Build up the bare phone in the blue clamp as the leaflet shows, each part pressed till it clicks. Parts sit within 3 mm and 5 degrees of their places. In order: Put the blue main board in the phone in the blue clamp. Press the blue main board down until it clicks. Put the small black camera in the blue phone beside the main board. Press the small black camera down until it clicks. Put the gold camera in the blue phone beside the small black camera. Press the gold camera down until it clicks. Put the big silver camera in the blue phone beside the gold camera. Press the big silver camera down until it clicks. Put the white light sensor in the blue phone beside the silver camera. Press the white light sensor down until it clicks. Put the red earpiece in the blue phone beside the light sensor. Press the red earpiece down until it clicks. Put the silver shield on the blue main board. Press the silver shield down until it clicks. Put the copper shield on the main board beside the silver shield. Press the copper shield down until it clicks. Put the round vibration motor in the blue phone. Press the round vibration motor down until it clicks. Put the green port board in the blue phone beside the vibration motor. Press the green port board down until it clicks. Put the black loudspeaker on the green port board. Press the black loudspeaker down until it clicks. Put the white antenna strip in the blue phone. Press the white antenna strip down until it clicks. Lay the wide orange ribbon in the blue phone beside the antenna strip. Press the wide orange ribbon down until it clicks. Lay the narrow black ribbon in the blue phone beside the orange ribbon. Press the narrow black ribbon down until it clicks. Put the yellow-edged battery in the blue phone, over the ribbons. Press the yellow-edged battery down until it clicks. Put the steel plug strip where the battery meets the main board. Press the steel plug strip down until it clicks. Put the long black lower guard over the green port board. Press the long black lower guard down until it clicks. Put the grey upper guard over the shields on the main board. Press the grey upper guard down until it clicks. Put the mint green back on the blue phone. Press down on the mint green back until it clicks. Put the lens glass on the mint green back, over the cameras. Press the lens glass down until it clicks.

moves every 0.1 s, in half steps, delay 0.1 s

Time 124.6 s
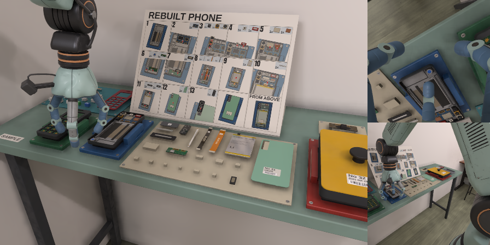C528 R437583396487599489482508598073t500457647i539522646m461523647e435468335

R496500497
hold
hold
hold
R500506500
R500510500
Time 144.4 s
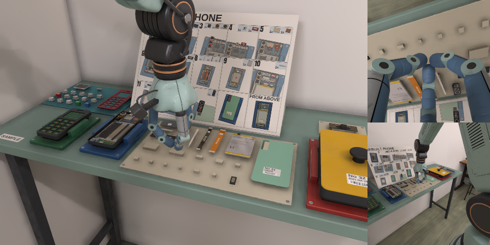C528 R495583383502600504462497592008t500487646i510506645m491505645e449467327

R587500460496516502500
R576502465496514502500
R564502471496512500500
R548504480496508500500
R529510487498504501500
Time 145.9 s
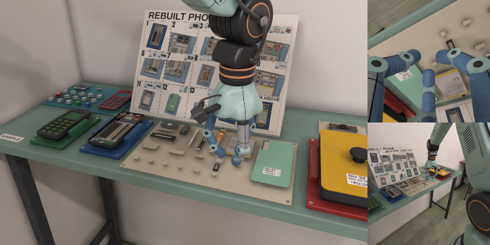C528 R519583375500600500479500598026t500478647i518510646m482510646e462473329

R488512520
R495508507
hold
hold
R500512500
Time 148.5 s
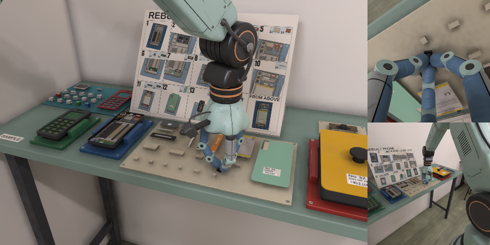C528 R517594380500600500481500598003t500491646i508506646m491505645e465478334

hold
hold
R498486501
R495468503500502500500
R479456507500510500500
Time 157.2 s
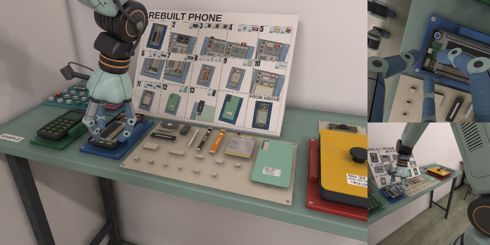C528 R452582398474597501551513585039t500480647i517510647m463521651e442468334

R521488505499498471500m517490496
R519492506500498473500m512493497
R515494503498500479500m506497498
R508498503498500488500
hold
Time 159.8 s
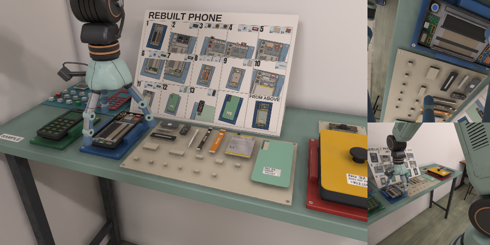C528 R459579399500600499551501586142t500418647i571541647m430541647e438466332

R513502503500494500500
R521504505500490500500t500511499i491495499m509495499
R528502506500486500500t500507500i492495499m508495499
R533502508500484500500t500505500i491495499m509495499
R538502508502482499500t500505500i490494500m510494500
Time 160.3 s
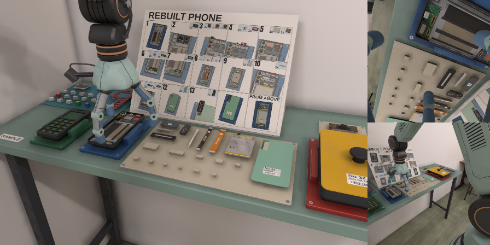C528 R463580400499600499544501590119t500432647i559534647m442533647e440468333

R540504508502480499500t500506500i490494500m511494500
R540504508500480500500t500507500i489494500m511494500
R540502508500480500500t500508500i490494500m511494500
R540502508500480500500t500508500i490494497m511494496
R540504508500480500500t500508500i490494493m510494492
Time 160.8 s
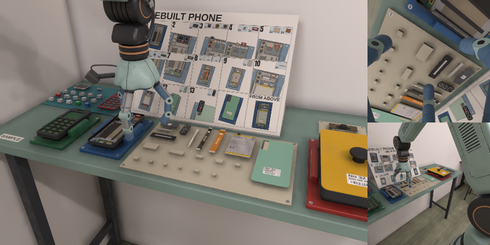C528 R473580403499600499527501596088t500442647i543525647m458524646e444470336

R540504508499480498500t500508500i489494489m512493487
R542504508499480498500t500509499i489494489m510494490
R540502508502480499500t500512493i490494493m509495494
R540502508502480499500t500512490i491495497m509495498
R540502508500480500500t500512488i491495499m511494499
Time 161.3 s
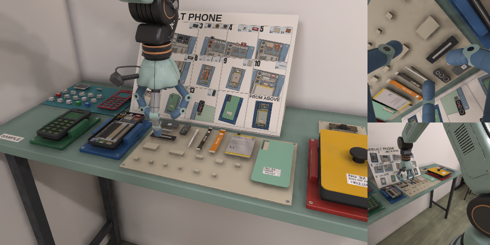C528 R485581405499600499508501600053t500457645i526515634m475515633e449474339

R540504508500480500500t500511492i490494499m510494500
R540504508502480499500t500509496i495497500m504497500
R540504508502480499500t500507499i495497500m503498500
R538506508499482498500t500505500
R533506508499484498500t500504500
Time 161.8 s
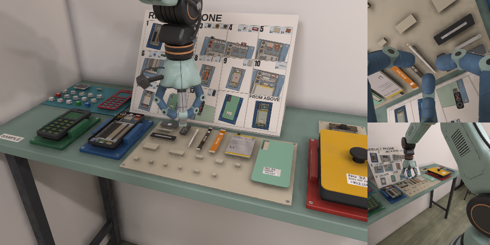C528 R496582407499600500489500599025t500474633i515509633m485508633e455479342

R528508506500486500500t500507500
R520512503500490500500
R511516503500494500500t500506500
R505514502t500501499i498499499m503499499
R502512499t500503498i495497497m505497497
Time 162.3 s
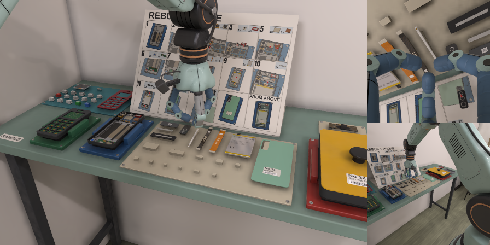C528 R503585409499600499477501597017t500482633i513508633m486508633e459484345

Rt500501500i501500500m500501500
Ri502501501m498501501
hold
hold
R500512500
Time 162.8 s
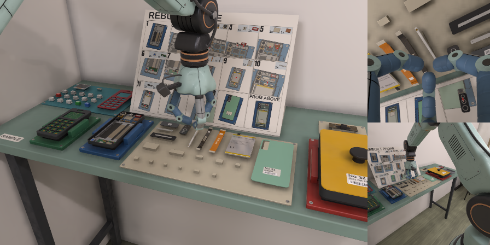C528 R503587409500600499477501597015t500484633i513507633m487507632e459484345

R500524500
R500532500
R500534500
R500532500
R500522500
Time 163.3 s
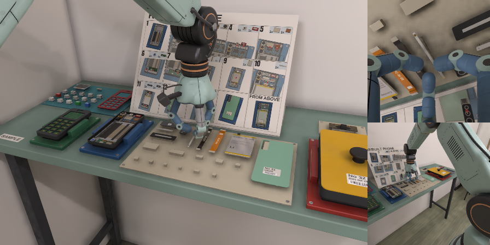C528 R503593409500600499477501597015t500484633i513508633m487508633e461487347

R500510500
hold
hold
Rt500505500i495497500m504498500
hold
Rt500505500m504497500
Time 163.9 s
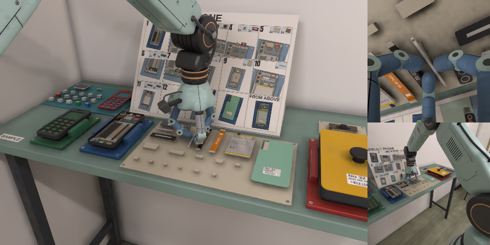C528 R503596409500600499477501597013t500485633i513507633m487507633e461488348

Rt500501499i498499498m502499498
Ri499500500m501500500
Rt500501499i498499499m502499499
hold
hold
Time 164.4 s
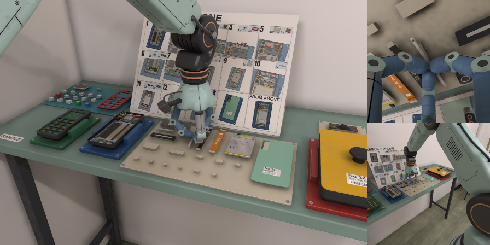C528 R503596409500600499477501597006t500489632i509505633m491505632e461488348

hold
R498486501
R494472501m501501500
R472462503502500499500i497498498
R447462507
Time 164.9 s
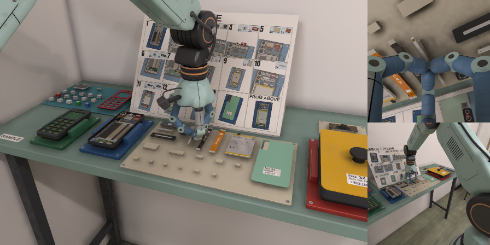C528 R502593409500600499477500597005t500490632i509505633m491504632e460486347

R424476510500502500500m501500499
R409492511
R401498513498504501500
R401500513
R400500511501502502500
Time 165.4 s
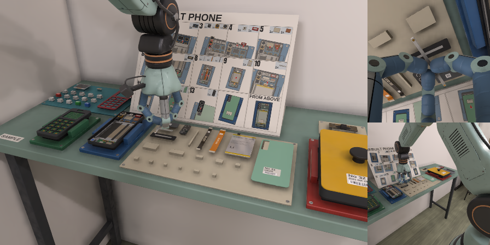C528 R481587411500600500479500598004t500490632i509505633m491504632e450479345

R403500512501504502500
R409500511
R420502510500502500500
R432506508
R447508507501502502500
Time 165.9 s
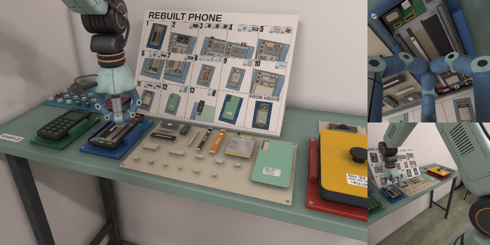C528 R456588414501600500482500598004t500490632i509505633m491504632e439475345

R468516503
R487520500
R498512501
hold
hold
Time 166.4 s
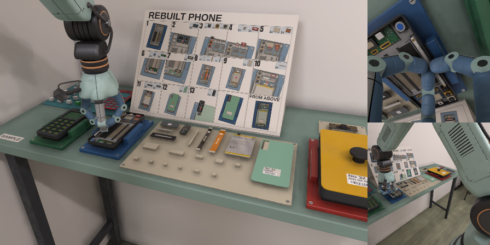C528 R448591415500600500482500598004t500490632i509505633m491504632e437476346

hold
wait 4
Ri499499499
Ri499500500m500500501
Rt500498500i502501500m498501500
Rt500496500i504502500m496502500
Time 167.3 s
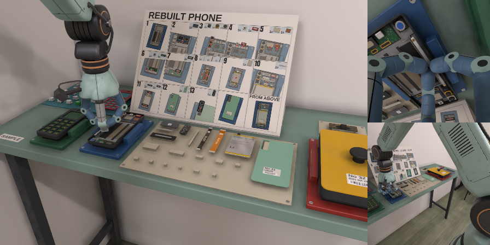C528 R448591415500600500482500598005t500490632i509506633m491504632e437476346

hold
Rm497502500
hold
Rm499501501
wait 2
R501492502t500488501i510506500m490506500
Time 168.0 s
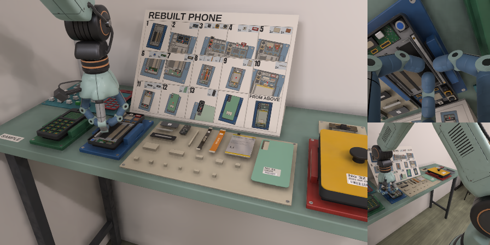C528 R448591415500600500482500598014t500486632i513507633m487507633e437476346

R500482500t500481503i520512507m480512507
R497472499498506501500t500477511i524514513m477514513
R493470499497512504500t500480513i518510512m482511512
R488476499497520506500
R487484500496526509500t500494504
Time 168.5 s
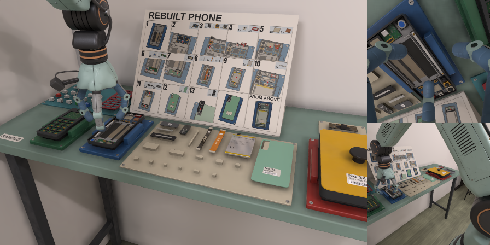C528 R447585415498600499489501599070t500458644i538522646m463521645e437474344

R485492501497530511500
R484496499495530512500
R481496498495530512500
R483498498497530511500
R484500499497530511500
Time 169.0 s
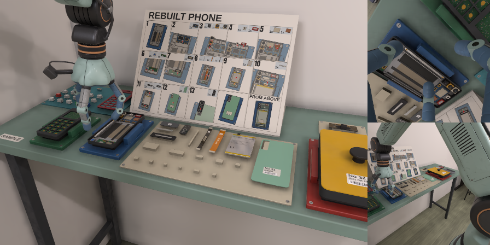C528 R442583415488599497517505598074t500455647i539522647m461523646e437475344

R484500499497528511500
R484500499497528511500
R486500498496526509500
R491500500497516506500
hold
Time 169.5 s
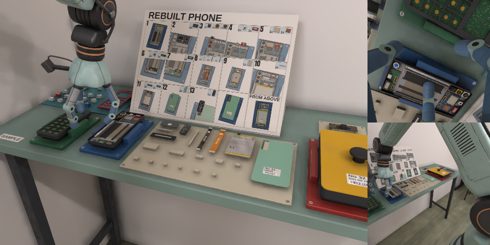C528 R438583415478598498541511591074t500455647i539522647m461523646e438475344

R500500500
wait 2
R499504498
R499510498
R499512498
R500512500
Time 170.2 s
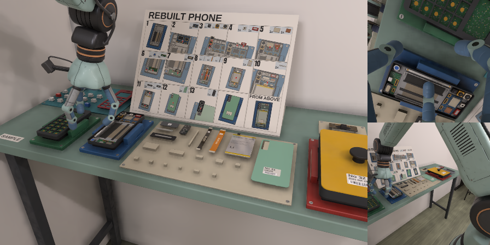C528 R437584414478597498541512590074t500455647i539522647m461523646e438475345

R500512500
R500512500
R497512499
R497516499
R497520499m499501502
